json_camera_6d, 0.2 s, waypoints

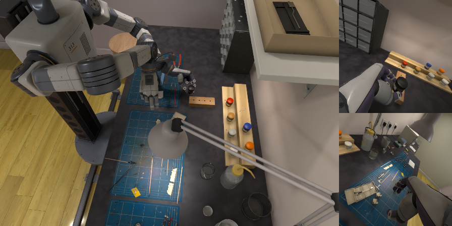R -68 -58 948, 0 54 84, 6 84 -54, 53, tips 15 13 124, 24 81 125, 6 81 125, -10 40 66, -22 39 60. L 111 -128 1120, 39 92 5, -89 39 -25, 14, tips 14 -27 124, 15 -66 125, 7 -45 63, -10 -43 56, -22 -42 51. Base. Camera 958, 0 -55 -84
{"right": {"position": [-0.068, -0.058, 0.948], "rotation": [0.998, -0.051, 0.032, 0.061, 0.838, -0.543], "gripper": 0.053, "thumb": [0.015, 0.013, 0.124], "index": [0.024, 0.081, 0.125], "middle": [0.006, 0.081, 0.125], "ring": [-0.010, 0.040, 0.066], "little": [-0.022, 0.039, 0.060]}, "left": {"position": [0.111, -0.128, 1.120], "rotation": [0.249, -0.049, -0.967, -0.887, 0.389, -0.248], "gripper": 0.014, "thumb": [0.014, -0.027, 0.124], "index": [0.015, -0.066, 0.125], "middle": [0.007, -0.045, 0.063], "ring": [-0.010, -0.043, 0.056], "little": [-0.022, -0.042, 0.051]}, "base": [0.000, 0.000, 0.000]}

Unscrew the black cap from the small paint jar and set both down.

{"right": {"position": [-0.052, -0.085, 0.979], "rotation": [0.999, -0.037, 0.023, 0.043, 0.838, -0.543], "gripper": 0.054, "thumb": [0.015, 0.013, 0.124], "index": [0.024, 0.081, 0.125], "middle": [0.006, 0.081, 0.125], "ring": [-0.010, 0.041, 0.066], "little": [-0.021, 0.040, 0.060]}, "left": {"position": [0.059, -0.122, 1.115], "rotation": [0.183, -0.025, -0.983, -0.940, 0.288, -0.183], "gripper": 0.000, "thumb": [0.019, -0.064, 0.107], "index": [0.023, -0.029, 0.106], "middle": [0.007, -0.045, 0.063], "ring": [-0.010, -0.043, 0.056], "little": [-0.022, -0.042, 0.051]}, "base": [0.000, 0.000, 0.000]}
